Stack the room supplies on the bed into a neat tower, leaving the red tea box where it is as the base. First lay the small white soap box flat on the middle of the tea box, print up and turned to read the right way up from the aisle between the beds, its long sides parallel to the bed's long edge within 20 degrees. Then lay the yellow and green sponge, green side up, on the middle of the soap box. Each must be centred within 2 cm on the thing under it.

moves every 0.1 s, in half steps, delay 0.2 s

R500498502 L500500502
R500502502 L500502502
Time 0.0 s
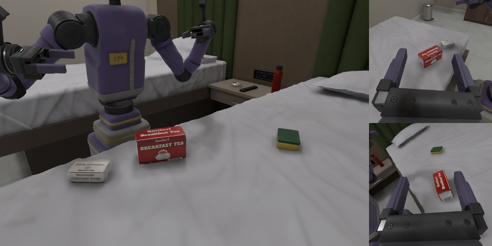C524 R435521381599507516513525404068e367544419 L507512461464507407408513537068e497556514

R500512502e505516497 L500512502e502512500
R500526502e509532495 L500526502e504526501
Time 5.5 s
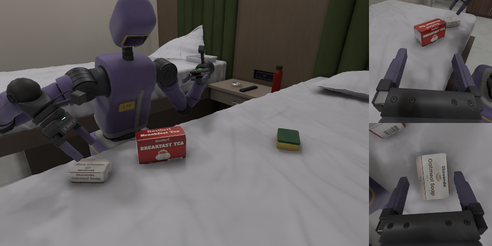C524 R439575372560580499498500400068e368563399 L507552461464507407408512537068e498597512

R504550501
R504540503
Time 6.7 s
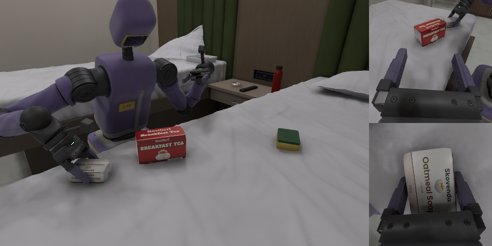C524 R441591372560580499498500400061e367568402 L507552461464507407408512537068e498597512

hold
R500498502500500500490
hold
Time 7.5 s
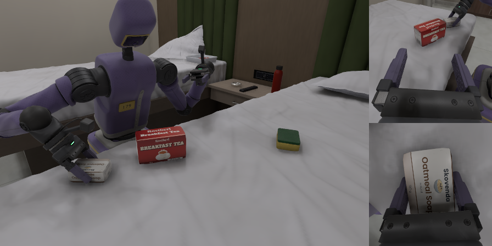C524 R441590372560580499498500400060e367567402 L507552461464507407408512537068e498597512

R505470505500494500500
R503478505500494500500
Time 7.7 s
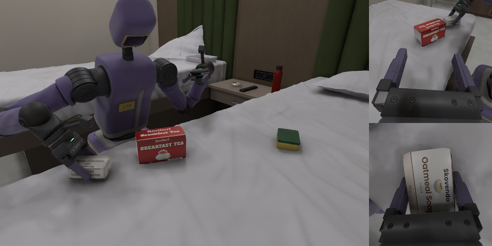C524 R441587372560580499499500400060e367566401 L507552461464507407408512537068e498597512

R501488504
hold
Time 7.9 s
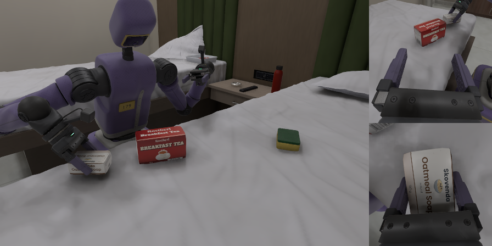C524 R442584372560580501501500400060e368564399 L507552461464507407408512537068e498597512

hold
R501488504500496500500
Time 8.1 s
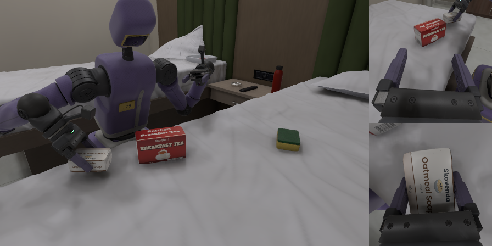C524 R442583373560580502503500400060e368564399 L507552461464507407408512537068e498597512

R509474508500490500500
R524456516500482500500
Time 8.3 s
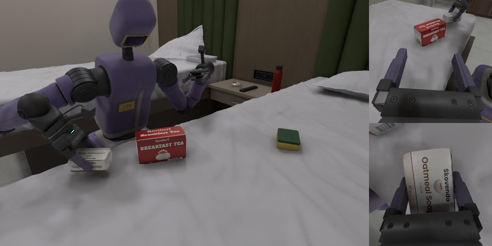C524 R442583373560580502503500400060e368564399 L507552461464507407408512537068e498597512

R536442524500474498500
R553438535498470498500
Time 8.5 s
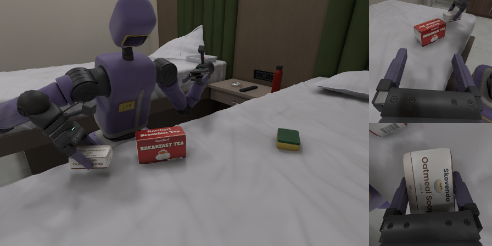C524 R443580373559580504506500400060e369561397 L507552461464507407408512537068e498597512

R568440544498466498500
R577450549500464498500e561386464
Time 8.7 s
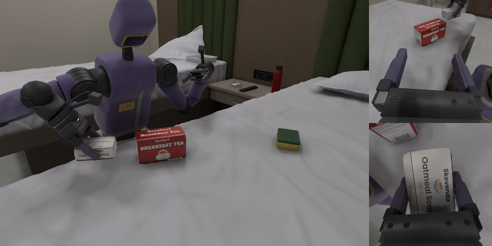C524 R447574376559580510516500401060e370554393 L507552461464507407408512537068e498597512

R583464550500464498500
R586480553500464498500
